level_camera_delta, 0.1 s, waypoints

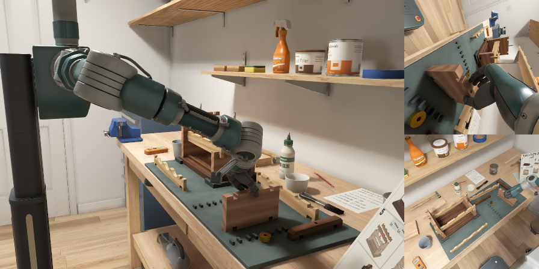R 129 335 862, 49 82 30, -53 1 85, 36, tips 15 21 124, 21 72 125, 4 72 125, -12 72 121, -27 75 109. Base. Camera 448, 0 21 98, 100 -1 0

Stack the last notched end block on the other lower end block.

R500523499500500500501t499499500i500500500m499500500r500500500l500499500 B500499500
